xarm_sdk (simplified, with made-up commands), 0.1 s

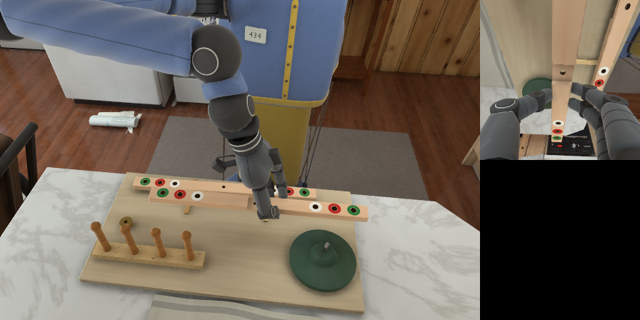R 659 74 142, -2 34 -94, -100 -6 0, 26, tips 0 -23 175, 15 25 178, -15 25 177. Base. Camera 1133 89 764, -68 -13 -72, -19 98 0
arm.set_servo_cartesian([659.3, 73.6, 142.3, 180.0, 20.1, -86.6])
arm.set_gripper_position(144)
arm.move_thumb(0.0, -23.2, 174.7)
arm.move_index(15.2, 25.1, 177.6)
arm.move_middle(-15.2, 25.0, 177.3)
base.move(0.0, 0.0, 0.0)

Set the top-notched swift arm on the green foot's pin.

arm.set_servo_cartesian([673.5, 123.8, 145.4, 180.1, 19.8, -86.6])
arm.set_gripper_position(60)
arm.move_thumb(0.0, 0.0, 165.2)
arm.move_index(15.2, 5.4, 170.9)
arm.move_middle(-15.2, 4.3, 170.2)
base.move(0.0, -0.1, 0.0)
